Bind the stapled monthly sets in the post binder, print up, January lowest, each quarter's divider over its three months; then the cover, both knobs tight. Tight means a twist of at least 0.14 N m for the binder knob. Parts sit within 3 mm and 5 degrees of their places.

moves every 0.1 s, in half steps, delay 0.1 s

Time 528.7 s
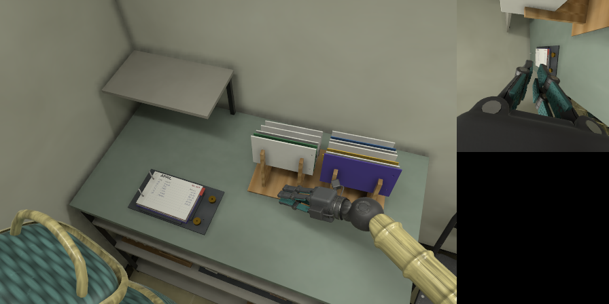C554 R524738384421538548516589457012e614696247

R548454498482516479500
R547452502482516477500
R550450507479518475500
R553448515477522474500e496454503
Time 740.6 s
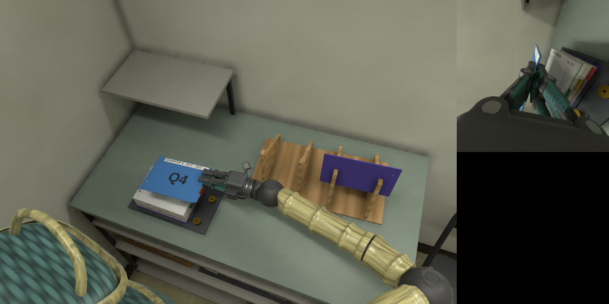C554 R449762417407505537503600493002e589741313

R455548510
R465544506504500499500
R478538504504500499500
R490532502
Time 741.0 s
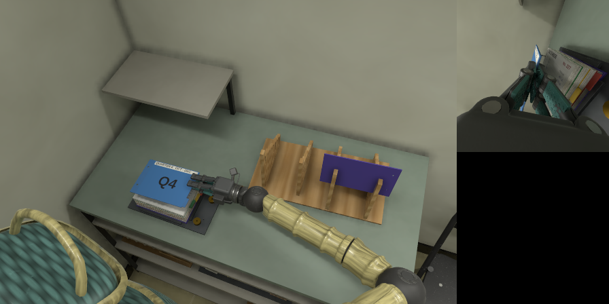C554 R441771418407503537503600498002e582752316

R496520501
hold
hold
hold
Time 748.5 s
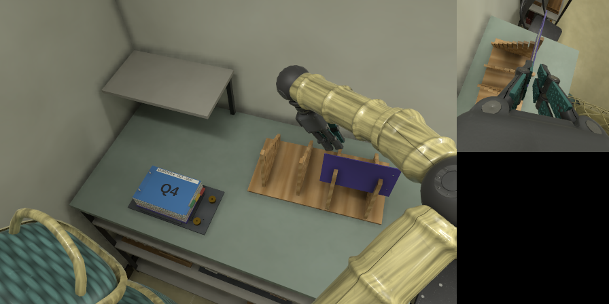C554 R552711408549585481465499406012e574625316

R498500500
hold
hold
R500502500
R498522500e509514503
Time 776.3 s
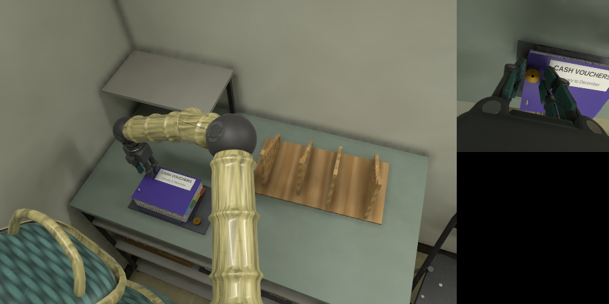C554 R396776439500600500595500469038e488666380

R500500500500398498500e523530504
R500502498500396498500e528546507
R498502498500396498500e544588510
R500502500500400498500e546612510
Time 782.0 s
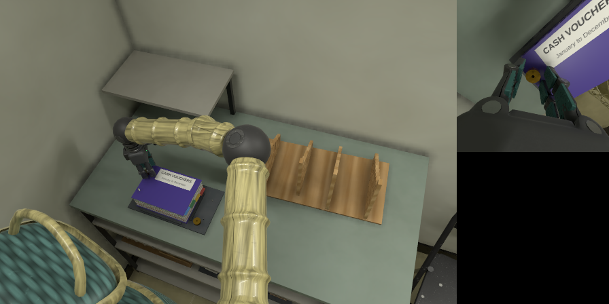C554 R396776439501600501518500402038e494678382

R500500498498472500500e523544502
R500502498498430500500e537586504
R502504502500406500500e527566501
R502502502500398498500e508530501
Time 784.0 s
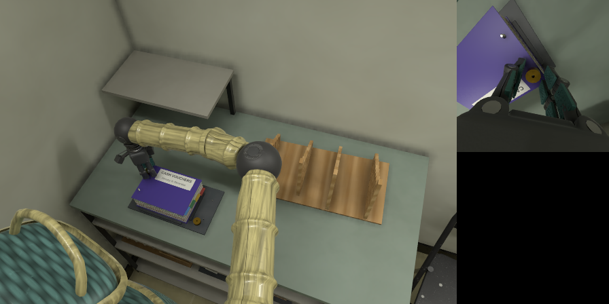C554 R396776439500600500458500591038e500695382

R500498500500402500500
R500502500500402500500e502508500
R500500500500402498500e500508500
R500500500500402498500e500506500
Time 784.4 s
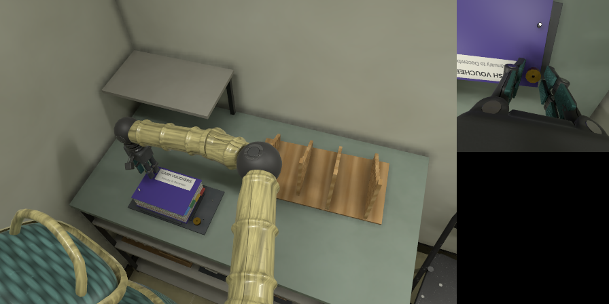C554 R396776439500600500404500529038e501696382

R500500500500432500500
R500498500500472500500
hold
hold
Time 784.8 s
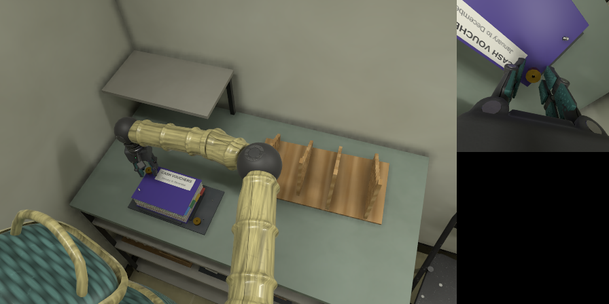C554 R396776439500600500400500498038e501696382

R500500500500500500481
hold
hold
hold
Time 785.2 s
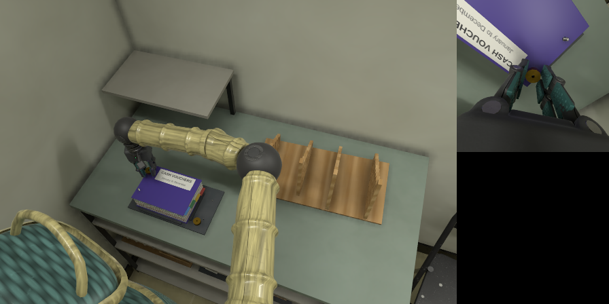C554 R396776439500600500400500498023e501696382

R500500500500502500500
R500500500500532500495
R500500500500572500500
R500500500500594502500
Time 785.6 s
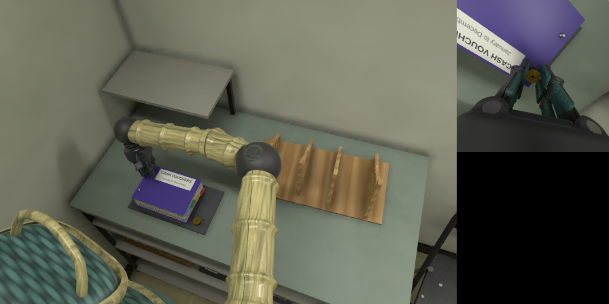C554 R396776439500600500403500524023e500695382

R500500500500600502500
R502498500500600502500
R502498500502600502500
R500498500502580500500e510538500
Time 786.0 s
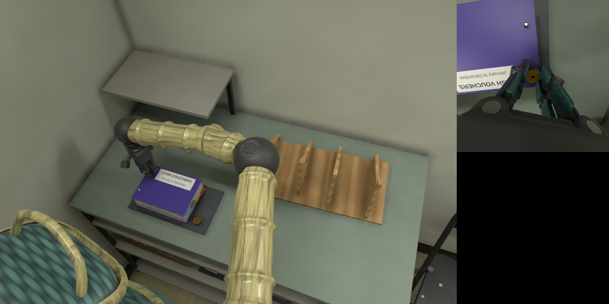C554 R396776439500600500447500585023e499689382

R500498500500552500500
R502498500500538502500
R502498500500534502500e502500502
R500498500500534500500
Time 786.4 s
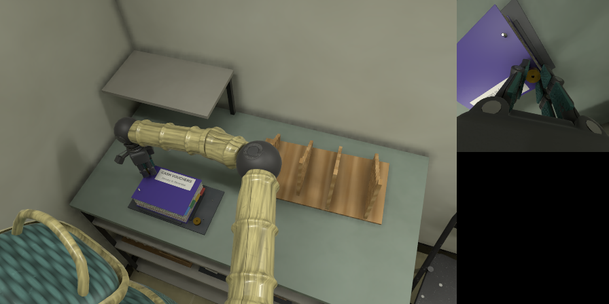C554 R396776439500600500478500598023e501695382

R500498500500534500500
R500500500500552500500e500500500
R500500498500580500500e502502500
R502500498500596502500e502500502
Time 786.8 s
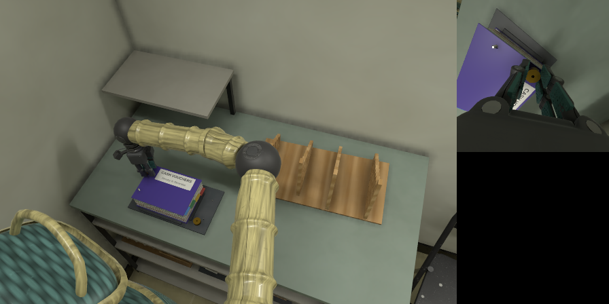C554 R396776439500600500521500598023e500694382

R502500498502600502500
R502500498500600502500e498494502
R500500498500600500500e496500501
R500500498500580500500
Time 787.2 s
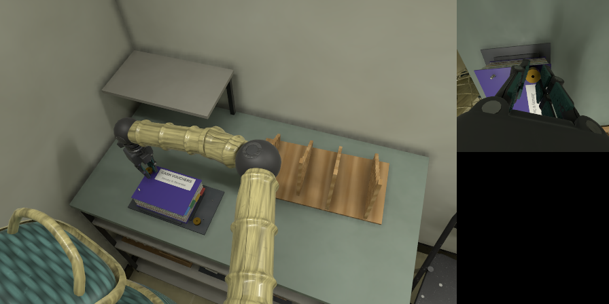C554 R396776439501600501583499556023e500693382

R502500500500554502500
R502500500500538500500e500500500
R502500500500534500500
R500500498500532500500
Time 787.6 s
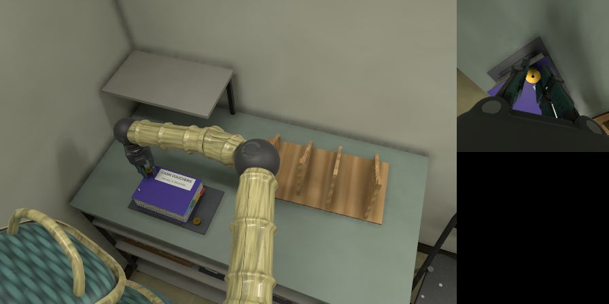C554 R396776439500600501597499525023e500692382

R500500498500534500500
R500500498500554502500e504502499
R500500500500580502500
R502500500500594502500e500496500
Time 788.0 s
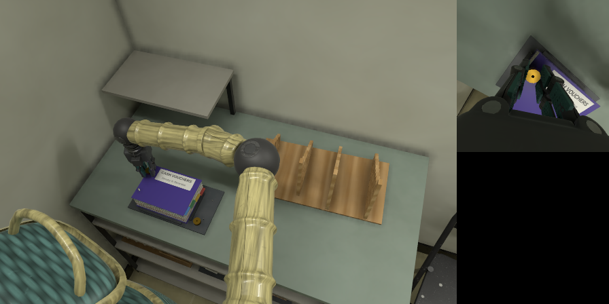C554 R396776439501600501598499482023e499691382

R500500500500600502500
R500500500500602502500e498496500
R500500500500600502500
R502500500500600502500e500492500
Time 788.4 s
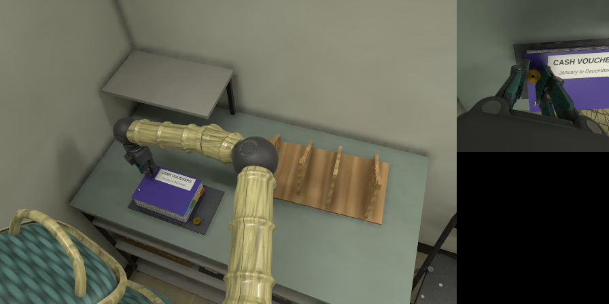C554 R396777439501600500551500414023e498689382

R502500500502600502500e502494500
R502500500502570502500
R502500500500528500500
R500500500500506500500
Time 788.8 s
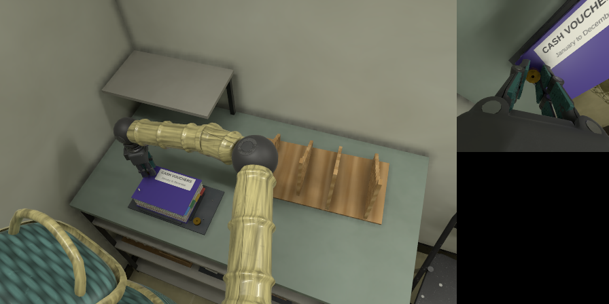C554 R396777439500600500512500401023e498688382

hold
R500500500500500500514
hold
hold
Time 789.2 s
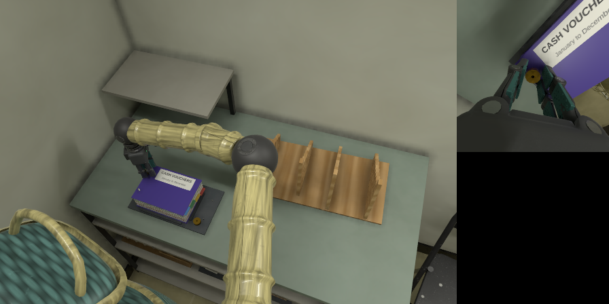C554 R396777439500600500512500401038e498688382

hold
R500498498500498500500
R500498500500468500500e504504499
R500500500500428498500e502508500
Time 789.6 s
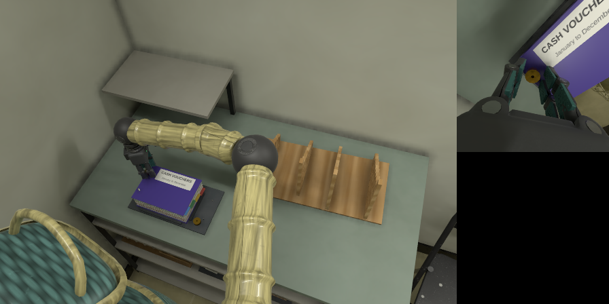C554 R396776439500600500521500402037e499689382

R500500500500404498500e502508500
R500500500500398498500e504510499
R500500500500398498500e504510499
R500500500500398498500e502506500
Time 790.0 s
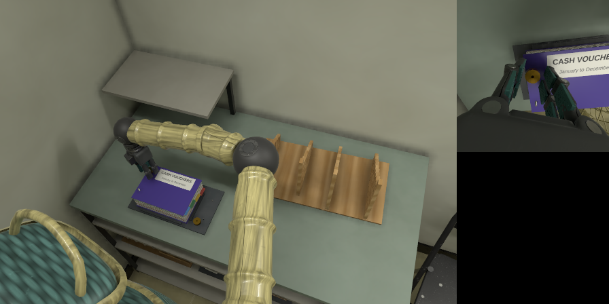C554 R396776439501600500588500452037e499691382

R500500500500398498500e504510499
R500500498500398500500
R500500500500398500500e506504499
R500498500500398498500e504512499
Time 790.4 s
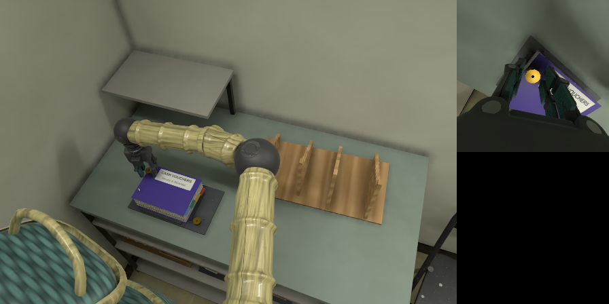C554 R397776439500600501598500518037e500692382

R500500498500398498500
R500500500500398498500e502504500
R500500500500398498500e502508500
R500500500500400498500e500508502
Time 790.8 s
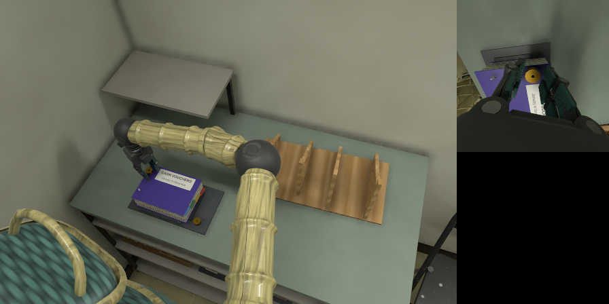C554 R396777439500600501557499582037e500694382

R500498500500400498500e500504500
R500498500500398498500e504506501
R500498500500398498500
R500500500500398500500
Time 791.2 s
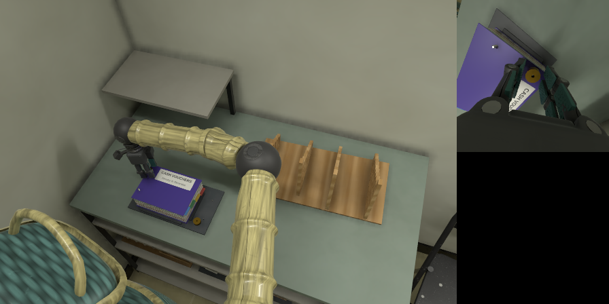C554 R396776439500600501484500599037e500694382

R500498500500398500500
R500498498500398498500
R500498498500398498500
R500500500500398498500
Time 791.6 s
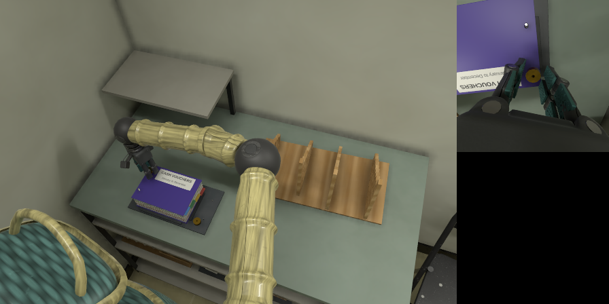C554 R396776438500600500419500559037e500691382

R500498500500398498500
R500498500500398498500
R500498500500422500500
R500500498500462500500
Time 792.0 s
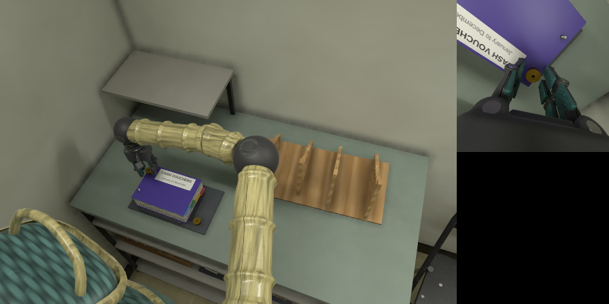C554 R396776439500600501400500492037e499689382

R500500500
hold
hold
R500500498500500500482
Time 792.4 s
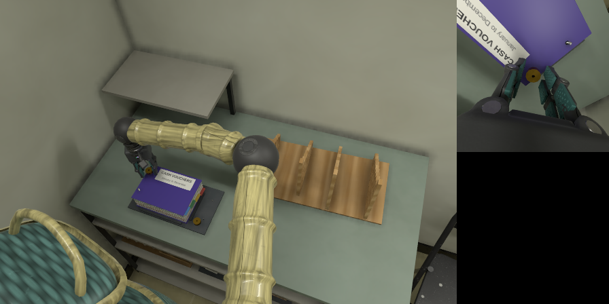C554 R396776439500600501401500488037e499689382

hold
hold
hold
hold
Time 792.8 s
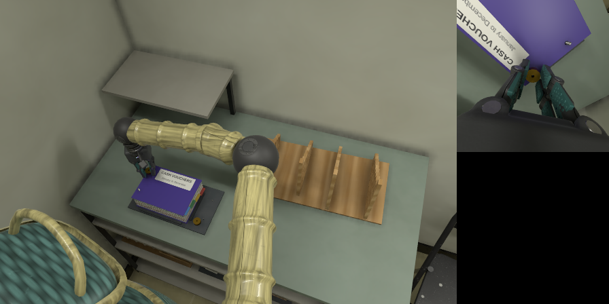C554 R396776439500600501401500487023e499689382

R500498500500502500495
R500500500500524500500
R500500500500564500500
R500500500500592502500
R500500500500600502500
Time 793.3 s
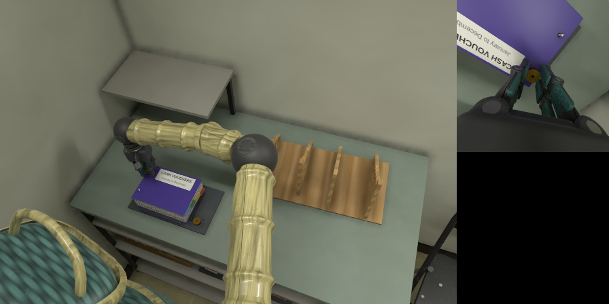C554 R396776439500600500404500529023e498686382

R500502500500600502500
R500502500500600502500
R500502500500600500500
R500502500500600500500
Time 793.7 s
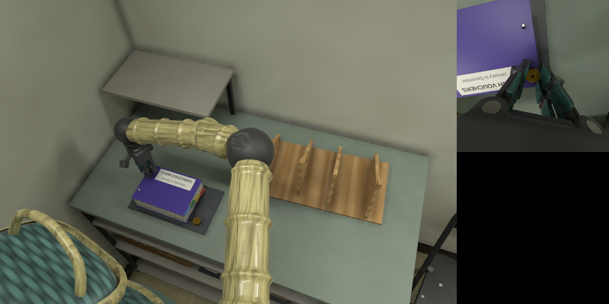C554 R396776439500600500451500587023e495679382

R500504500502600502500e543622504
R500504500502602502500e550640505
R504504501501616504500e533590500
R504504501499614504500e510532500
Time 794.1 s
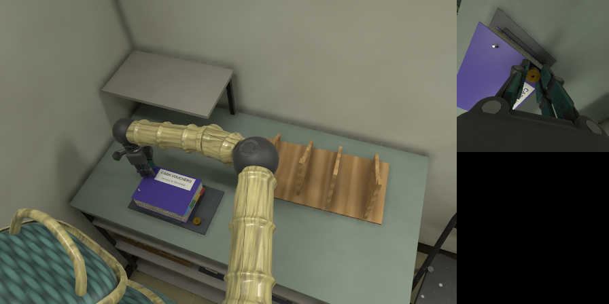C554 R396776439500600501534499594023e500694382

R502504500500604500500e500504500
R502504500500602500500
R502504500500602502500e500496500
R502504500500600502500e500498500
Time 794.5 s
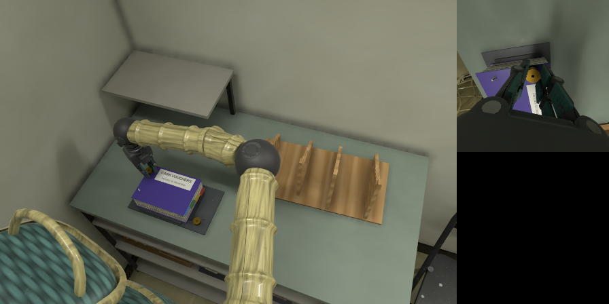C554 R396776439500600501586499552023e500693382

R502504500500584500500e498500500
R502504500500558500500
R502502500500540500500
R502502500500534500500
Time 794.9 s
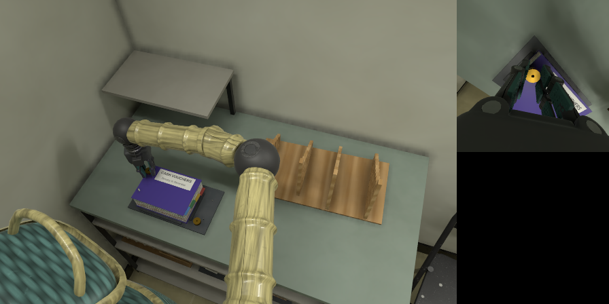C554 R396776439501600501600499505023e499692382

R502502500500534500500e502506500
R502502500500534500500
R502502500500548502500
R502502500500574502500e502496500
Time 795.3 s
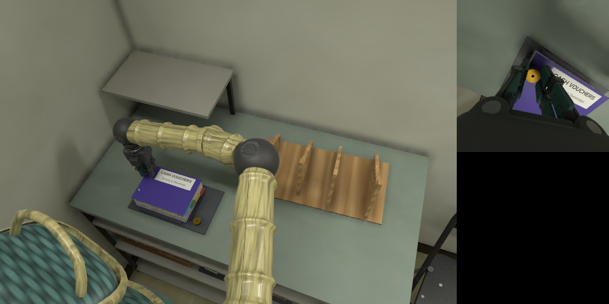C554 R396776439501600501597500475023e499691382

R502502500500594502500
R502502502500600502500e500496500
R502502502500600502500
R502502502500600502500e500494500
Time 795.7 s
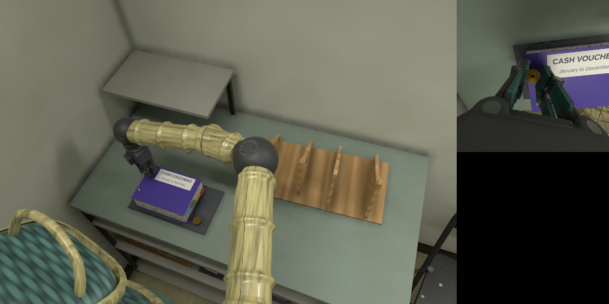C554 R396776439500600500555500416023e499690382

R502502500500578500500
R502502500500538500500
hold
hold
